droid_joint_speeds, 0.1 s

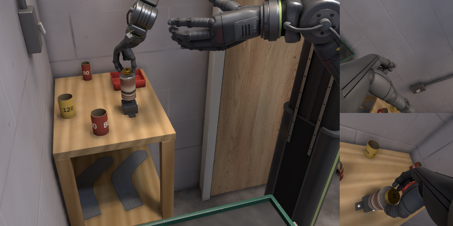R joints 77 74 -110 115 43 -74 121, 415 -396 1023, -6 13 -99, 43 -89 -14, 41, tips 12 13 104, 20 66 105, 5 66 105, -8 34 55, -18 33 50. L joints 17 26 -13 135 48 -57 102, 478 57 1325, 17 -98 2, -95 -16 28, 81, tips 13 10 103, 18 -89 104, 3 -89 105, -11 -90 102, -24 -88 86. Torso joints 932. Base. Camera 811 509 1474, -45 -71 -54, -85 53 0

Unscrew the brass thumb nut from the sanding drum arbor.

[0.00, -0.01, 0.00, -0.01, 0.01, 0.00, 0.00, 0.50, 0.000, 0.000, 0.000, 0.000, 0.000, 0.000, 0.000, 0.000, 0.000, 0.000, 0.000, 0.000, 0.000, 0.000, 0.000, 0.00, 0.00, 0.00, -0.01, 0.01, 0.00, -0.01, 0.00, 0.000, 0.000, 0.000, 0.000, 0.000, 0.000, 0.000, 0.000, 0.000, 0.000, 0.000, 0.000, 0.000, 0.000, 0.000, 0.000, 0.000, 0.000, 0.00]
